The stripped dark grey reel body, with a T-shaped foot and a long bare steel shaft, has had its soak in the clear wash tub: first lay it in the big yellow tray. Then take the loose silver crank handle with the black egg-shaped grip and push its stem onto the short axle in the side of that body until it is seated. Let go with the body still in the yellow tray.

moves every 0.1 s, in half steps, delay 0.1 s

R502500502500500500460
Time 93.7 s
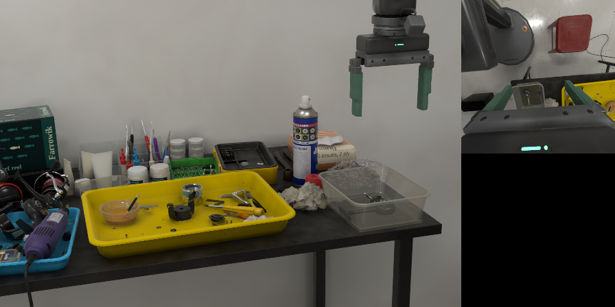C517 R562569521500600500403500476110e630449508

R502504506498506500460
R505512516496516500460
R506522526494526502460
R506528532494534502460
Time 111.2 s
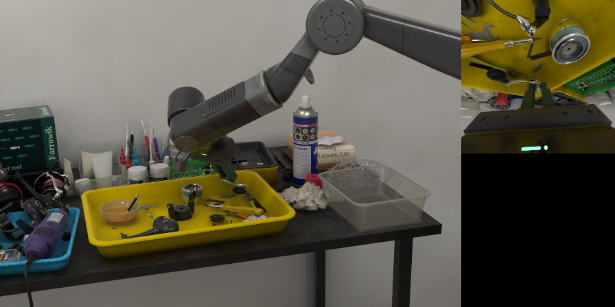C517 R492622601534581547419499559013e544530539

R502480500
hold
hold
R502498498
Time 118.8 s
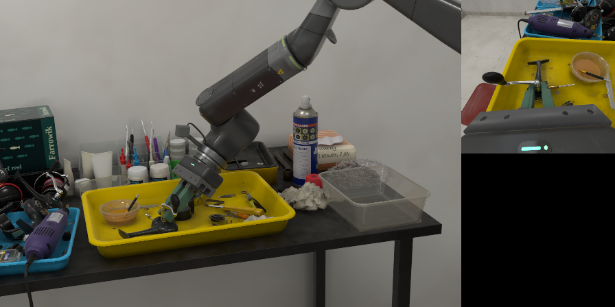C517 R459627549437568463451502587013e551514543

R502492498
hold
R502494500
hold
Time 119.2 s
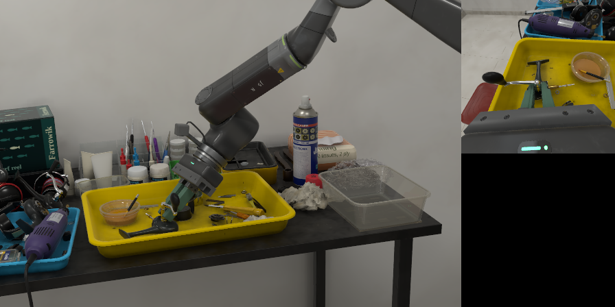C517 R459626549437568463451502587013e551514543

hold
hold
hold
R502496498
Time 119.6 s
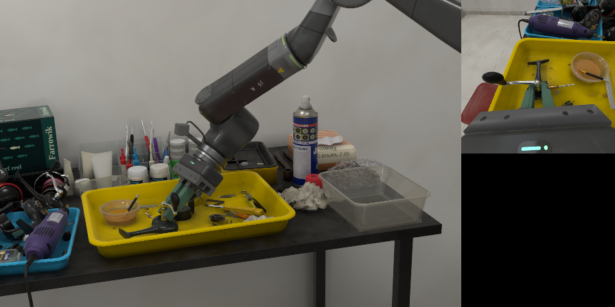C517 R459626549437568463451502587013e551514543

hold
hold
hold
R502498500504500494500
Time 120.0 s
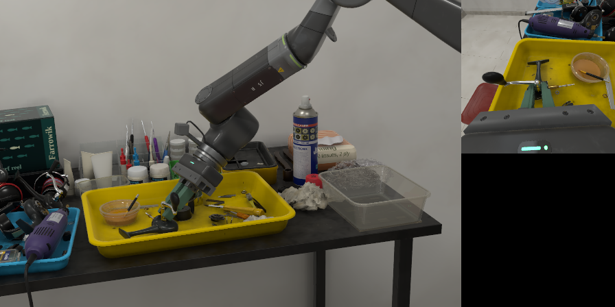C517 R459626549437568463451502587013e551514543

R502500500507500487500
R502502498507500487500
R502502498507502491510
R502500498504502496507
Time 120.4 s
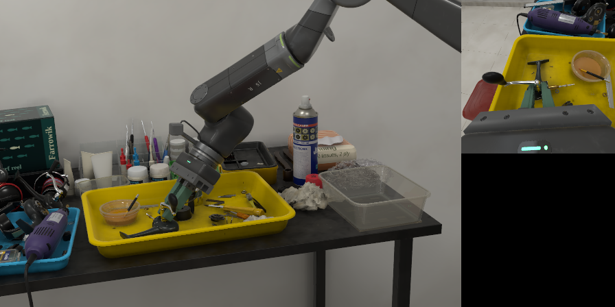C517 R459627549443575466452502587013e550513539

hold
hold
hold
hold
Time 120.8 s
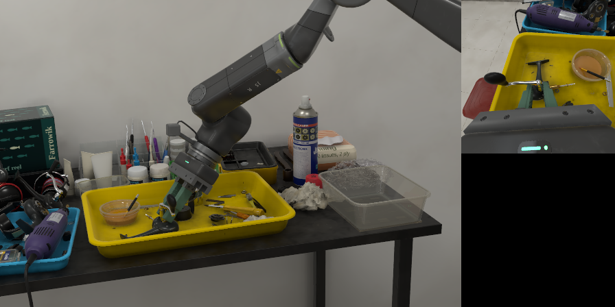C517 R459627549443576467452502588020e550513539

R504496500
R512482505
R523464511500500500520
R527452514
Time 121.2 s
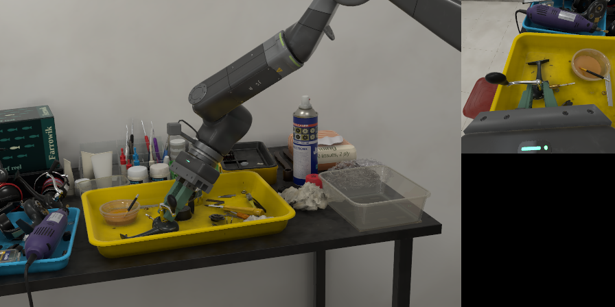C517 R460624549443576467452502588020e552509539

R527446514
R523432513
R521418511
R523412509
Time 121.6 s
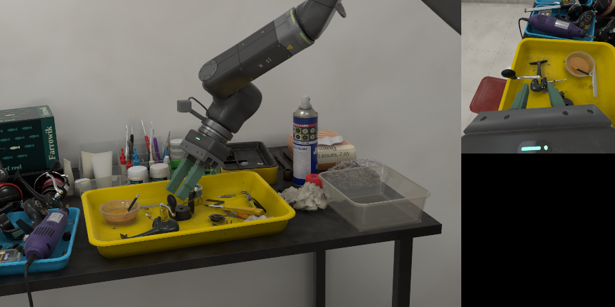C517 R466609553443576467452502588040e559498540

R521416509
R516434507
R510454505
R506476504
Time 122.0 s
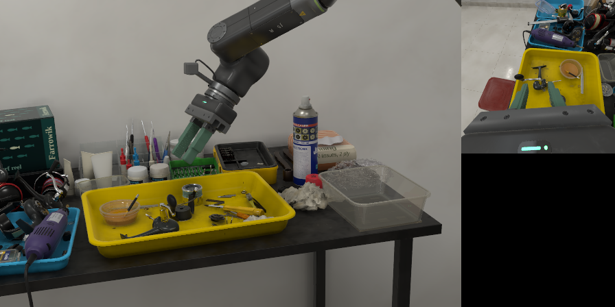C517 R469595554443576468452502588040e565489539

R504490500
hold
R502498498
hold
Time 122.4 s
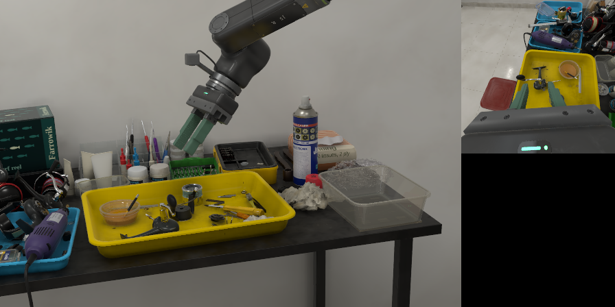C517 R469594555443576467452502588040e566488538

hold
hold
hold
hold
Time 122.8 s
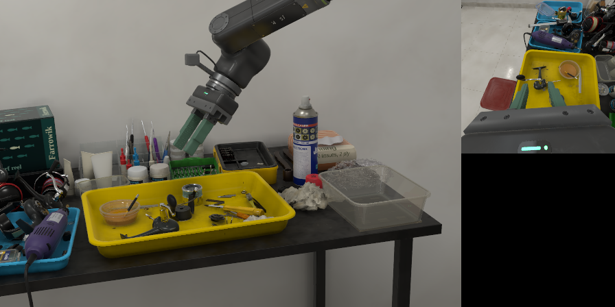C517 R469594555443576467452502588040e566488538

hold
hold
hold
hold
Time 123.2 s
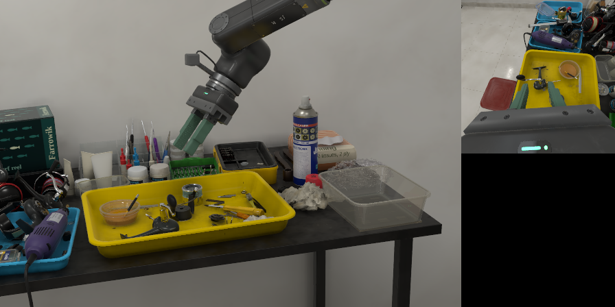C517 R469594555443576467452502588040e566488538

hold
hold
hold
hold
